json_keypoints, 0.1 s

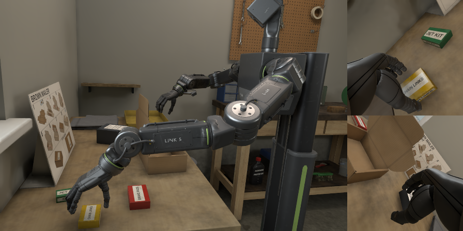R 459 -204 966, 27 7 -96, 72 64 25, 49, tips 12 9 104, 18 70 106, 3 70 105, -11 70 102, -23 72 92. L 658 444 841, 0 0 -100, -99 -14 0, 66, tips 12 0 104, 18 -78 105, 3 -79 105, -10 -79 102, -23 -80 90. Base. Camera 491 1049 1221, -6 -98 -21, -100 5 5
{"right": {"points": [426.8, -212.7, 1081.4, 434.5, -226.1, 957.6, 484.0, -182.0, 974.8], "thumb": [12.5, 8.6, 104.5], "index": [17.8, 69.7, 105.5], "middle": [3.5, 69.8, 105.5], "ring": [-10.6, 70.3, 101.9], "little": [-23.2, 72.1, 91.6]}, "left": {"points": [658.3, 444.5, 961.4, 615.7, 438.1, 841.5, 700.7, 450.2, 841.4], "thumb": [12.2, -0.1, 104.2], "index": [17.7, -78.5, 105.1], "middle": [3.3, -78.8, 105.2], "ring": [-10.3, -78.8, 102.2], "little": [-23.3, -79.6, 90.0]}, "base": [0.0, 0.0, 0.000]}

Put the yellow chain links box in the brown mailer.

{"right": {"points": [426.6, -212.7, 1081.4, 434.4, -226.1, 957.6, 484.0, -181.9, 974.9], "thumb": [12.5, 8.6, 104.4], "index": [17.5, 70.4, 105.0], "middle": [3.5, 69.4, 105.2], "ring": [-10.5, 69.6, 102.4], "little": [-23.2, 71.3, 91.8]}, "left": {"points": [658.2, 444.5, 935.6, 619.5, 439.1, 815.6, 696.9, 450.1, 815.6], "thumb": [12.2, -5.1, 104.2], "index": [17.7, -73.5, 105.1], "middle": [3.3, -74.8, 105.2], "ring": [-10.3, -74.8, 102.2], "little": [-23.4, -76.6, 91.5]}, "base": [0.1, -0.1, 0.000]}
